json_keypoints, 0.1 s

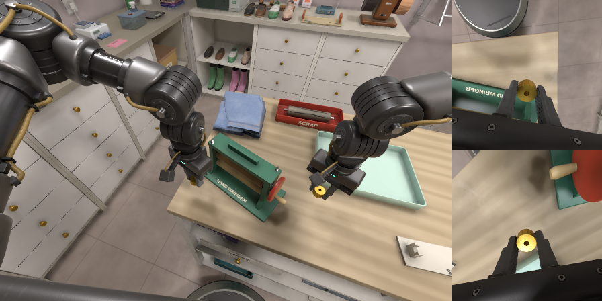R 424 -226 98, 0 0 -100, 60 80 0, 28. L 425 128 99, 0 0 -100, 55 83 0, 29. Base. Camera 127 8 588, 65 7 -76, 10 -99 0
{"right": {"points": [423.5, -226.2, 217.6, 409.5, -245.0, 97.4, 438.2, -206.5, 97.7]}, "left": {"points": [424.2, 128.2, 218.7, 438.1, 148.6, 98.7, 411.1, 108.0, 98.6]}, "base": [0.0, 0.0, 0.000]}

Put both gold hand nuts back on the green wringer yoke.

{"right": {"points": [426.2, -211.0, 272.4, 416.1, -226.6, 152.3, 436.9, -194.3, 152.5]}, "left": {"points": [447.5, 119.2, 270.5, 458.6, 135.8, 150.6, 436.9, 103.2, 150.5]}}
